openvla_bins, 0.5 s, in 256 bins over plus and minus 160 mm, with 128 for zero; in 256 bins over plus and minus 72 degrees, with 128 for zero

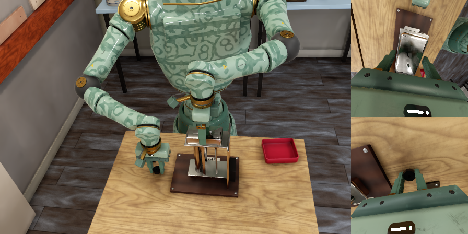R -66 188 1210, 10 74 67, -98 -4 19, 28. L 88 46 1041, 10 74 67, 16 -67 72, 71. Camera 955, -10 -74 -67

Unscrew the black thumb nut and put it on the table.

128 128 128 128 128 128 45 129 133 133 128 128 128 165
